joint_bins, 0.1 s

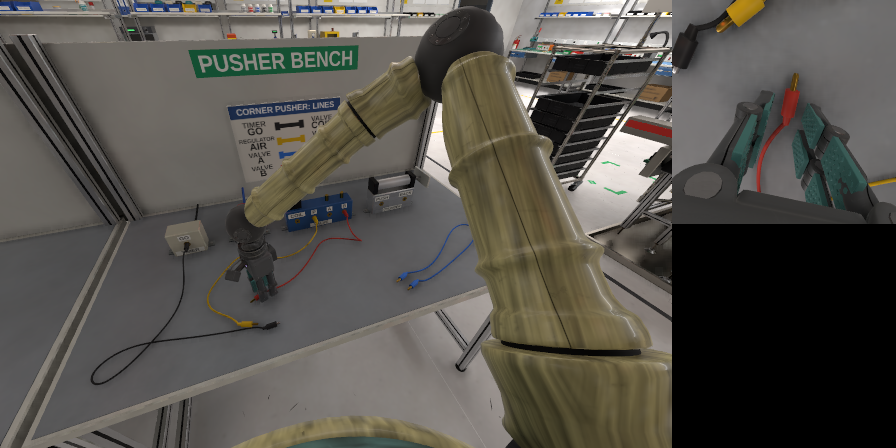R joints 124 12 47 114 -66 -48 -36, 607 60 847, 0 1 -100, 90 44 1, 31. Torso joints 567. Base. Camera 134 -22 1427, 75 -20 -63, -25 -97 0

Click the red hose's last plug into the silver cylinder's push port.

128 128 127 128 128 129 128 71 128 128 128 128
